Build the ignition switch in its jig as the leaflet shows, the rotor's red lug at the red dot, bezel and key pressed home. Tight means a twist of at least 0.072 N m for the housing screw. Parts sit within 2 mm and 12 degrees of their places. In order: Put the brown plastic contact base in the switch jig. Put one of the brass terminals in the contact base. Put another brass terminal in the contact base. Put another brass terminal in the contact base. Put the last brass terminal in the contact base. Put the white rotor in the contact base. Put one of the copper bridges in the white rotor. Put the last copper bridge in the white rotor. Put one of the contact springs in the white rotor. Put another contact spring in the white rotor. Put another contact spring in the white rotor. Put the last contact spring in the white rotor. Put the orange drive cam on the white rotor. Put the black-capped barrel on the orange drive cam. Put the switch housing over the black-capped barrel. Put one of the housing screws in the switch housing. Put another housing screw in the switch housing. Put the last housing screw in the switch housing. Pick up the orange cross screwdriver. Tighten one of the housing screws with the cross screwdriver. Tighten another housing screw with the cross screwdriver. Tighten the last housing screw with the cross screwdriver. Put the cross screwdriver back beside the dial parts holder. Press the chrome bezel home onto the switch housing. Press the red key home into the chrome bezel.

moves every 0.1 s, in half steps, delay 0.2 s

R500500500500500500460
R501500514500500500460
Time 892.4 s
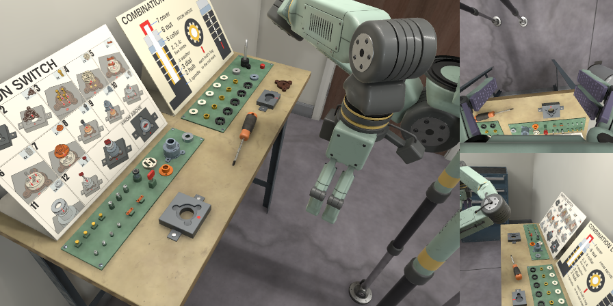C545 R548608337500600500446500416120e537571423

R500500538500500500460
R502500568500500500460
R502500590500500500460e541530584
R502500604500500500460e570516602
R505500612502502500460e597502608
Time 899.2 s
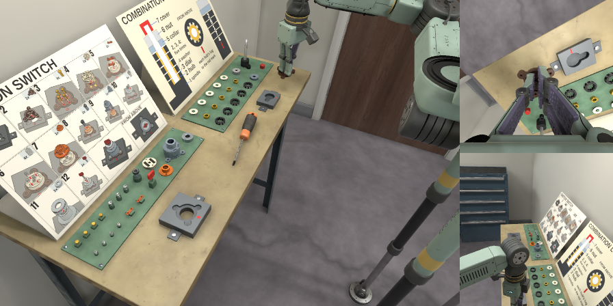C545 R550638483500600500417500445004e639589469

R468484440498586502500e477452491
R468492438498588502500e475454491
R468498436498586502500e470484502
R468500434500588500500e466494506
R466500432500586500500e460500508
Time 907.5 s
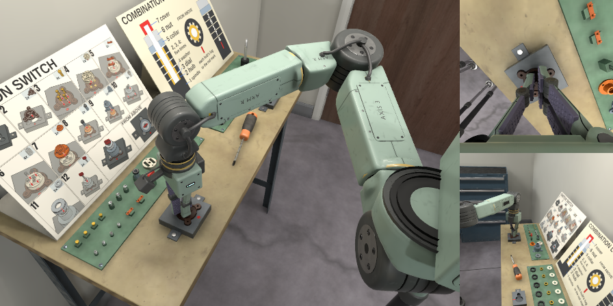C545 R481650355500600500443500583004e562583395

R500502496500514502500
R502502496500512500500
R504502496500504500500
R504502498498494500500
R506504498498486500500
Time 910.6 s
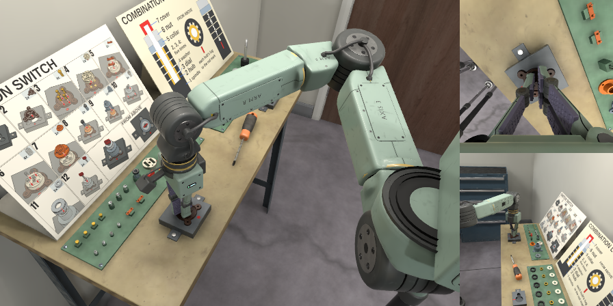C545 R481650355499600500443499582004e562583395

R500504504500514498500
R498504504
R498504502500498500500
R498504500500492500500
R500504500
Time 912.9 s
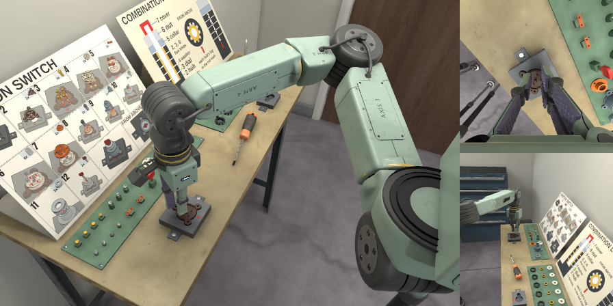C545 R478644354500600500444500583016e559581394

R402500464500468500500
R404500464500466502500
R404500464502466502500
R404500464502466502500
R406504464500470502500
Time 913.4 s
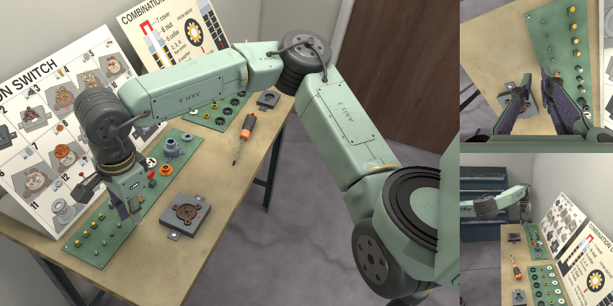C545 R454643345501600500425501566016e534582389

R414510467500474502500
R428520474500480502500
R453528483500488502500
R473532492500492502500
R492520498
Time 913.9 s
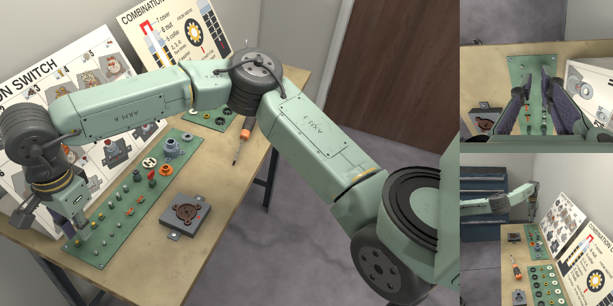C545 R432645337501600500411500545016e512586377

R498508500
hold
hold
hold
R500506502
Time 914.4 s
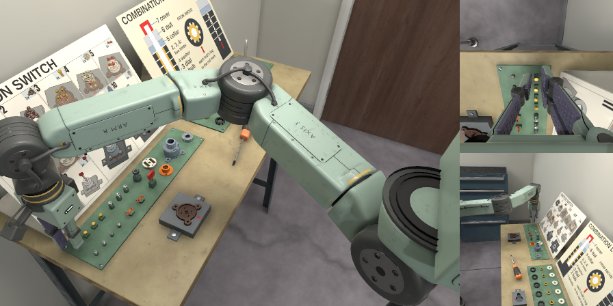C545 R428649335500600500409500542016e509589376

R500512502
R500516500
R500514500
hold
R500504500
R500502500
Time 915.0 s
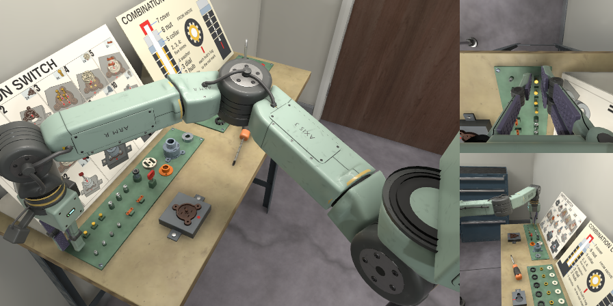C545 R428652336500600500409500542016e509590376

hold
hold
R500500500500500500484
hold
hold
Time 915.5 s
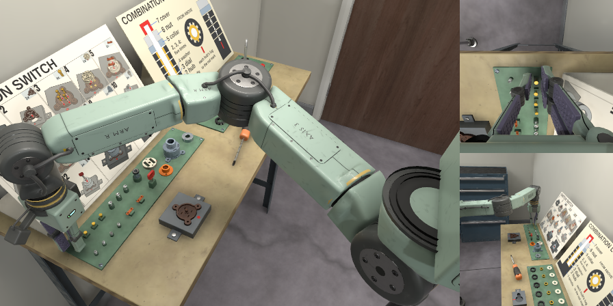C545 R428652336500600500409500542016e509590376

hold
hold
hold
hold
hold
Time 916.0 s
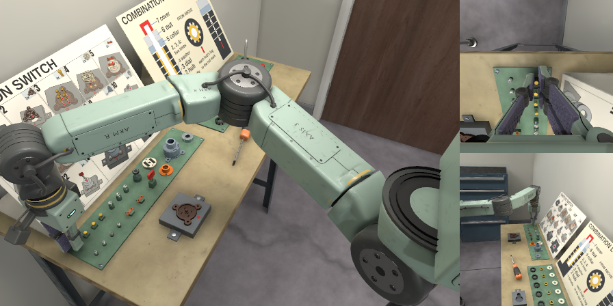C545 R428652336500600500409500542006e509590376

hold
hold
R500488500
R504476502
R520462507
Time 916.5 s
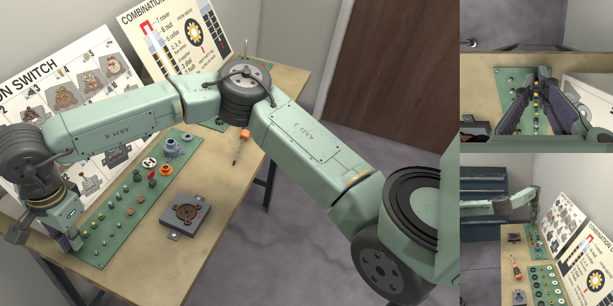C545 R428652336500600500409500542005e509590376

R541458516
R570470526
R594486534
R607498538
R611502539
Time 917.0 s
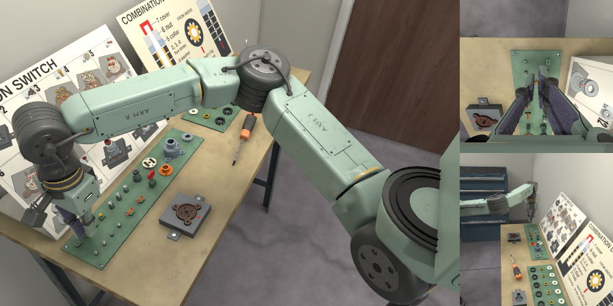C545 R441644340499600501409499542005e521585383

R609502539
R609502539
R605502538
R590504533
R566516524
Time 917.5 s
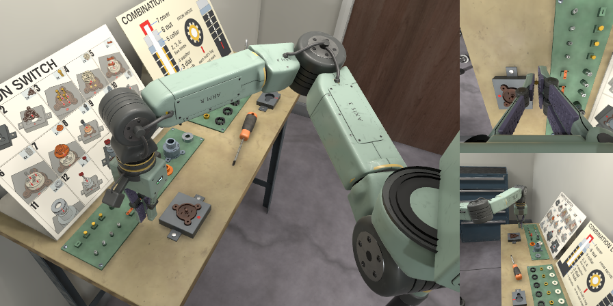C545 R467644350499600500409499542005e544584393

R539524514
R518518507
R506506502500498498500
hold
hold
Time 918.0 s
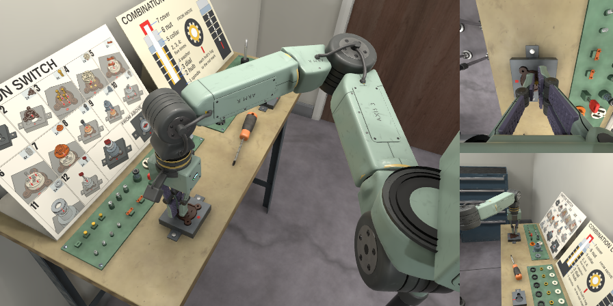C545 R479648354500600500409500542005e559586396

hold
R498504500
R496506500
R498506500
R500506500
hold
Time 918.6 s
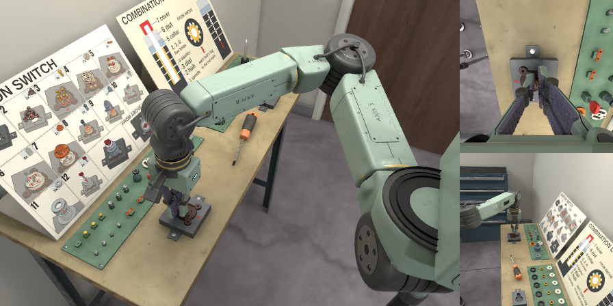C545 R479648354500600500409500542005e559586396

R500504500
R500504500
R500506500
R500506500
R500508500
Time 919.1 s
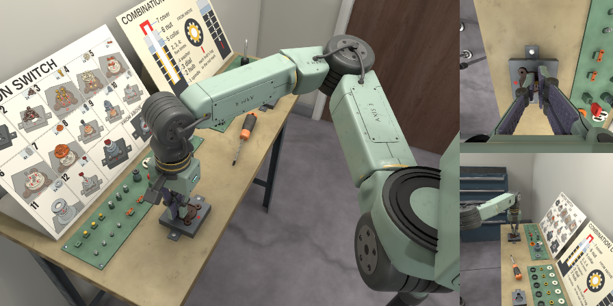C545 R479650354500600500409500542005e559587396

hold
hold
R500502500
R500498500500500500510
R500498500500500500506
hold
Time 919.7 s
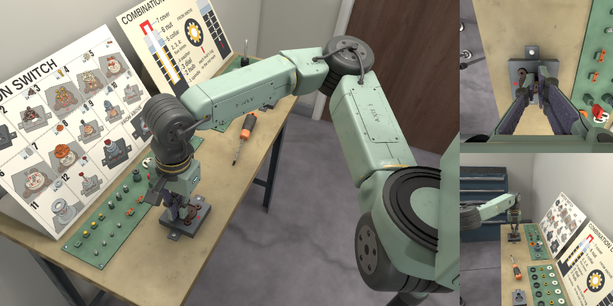C545 R479650354500600500409500542005e559587396

hold
hold
hold
R500488500
R496476500
R476466501
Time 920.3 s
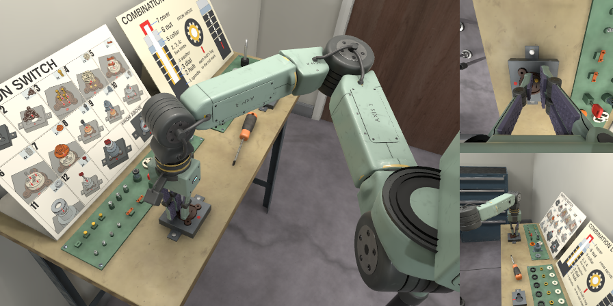C545 R479650354500600500409500542012e559587396

R450468501500500500503
R418478501
R398492500
R388500503
R386502503500502502500
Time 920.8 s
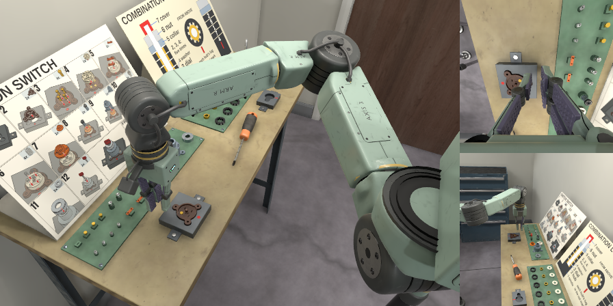C545 R467643354500600500409500542015e550584394

R394508503
R402516502
R432530502
R462536500
R486526501
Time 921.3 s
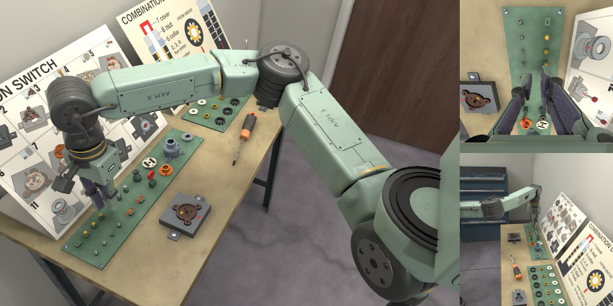C545 R440645355501600499409501542015e526586387

hold
hold
hold
R500506500
R500512500
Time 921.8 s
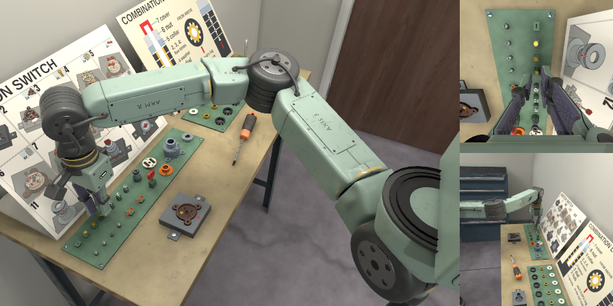C545 R437649355500600500409500542015e522589385

R502516500
R500512500
R500508500
R500504500
hold
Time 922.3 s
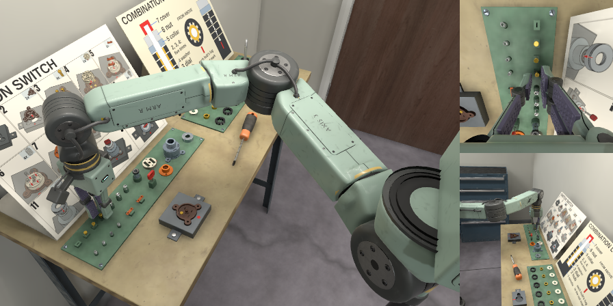C545 R437652355500600500409500542015e523590386

hold
R500500500500500500485
hold
hold
hold
hold
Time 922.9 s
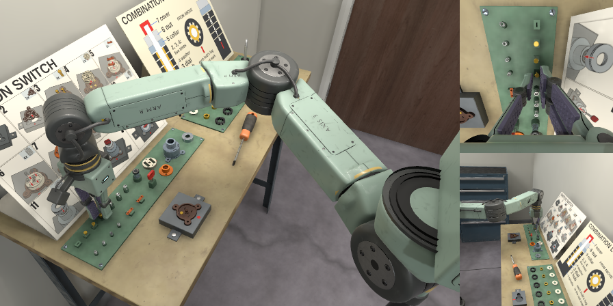C545 R437652355500600500409500542008e523590386

hold
hold
hold
hold
hold
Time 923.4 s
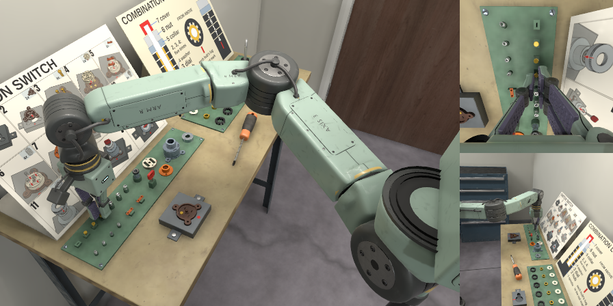C545 R437652355500600500409500542005e523590386

R500490500
R502476500
R514464501
R532460504
R561472508
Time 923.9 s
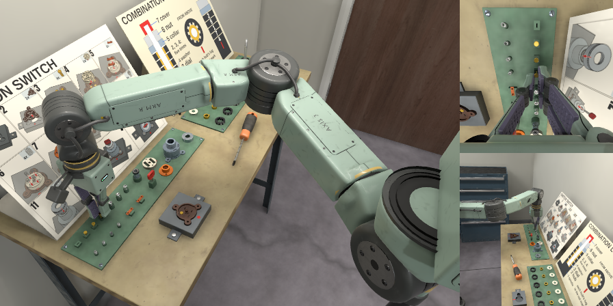C545 R438649355500600500409500542005e524588386

R583486511500500498500
R597496512
R601498512
R603500512e592504526
R601502512
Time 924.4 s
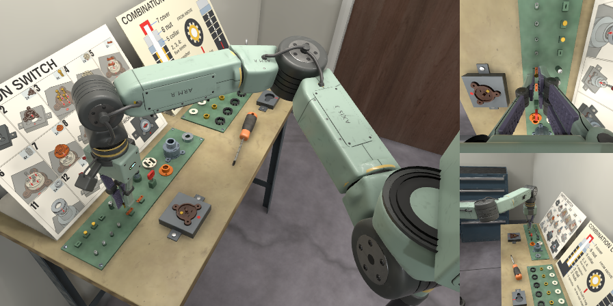C545 R453644357499600500409499542005e537585391

R591504512498498498500
R577508509
R555516507
R532522504
R514516501
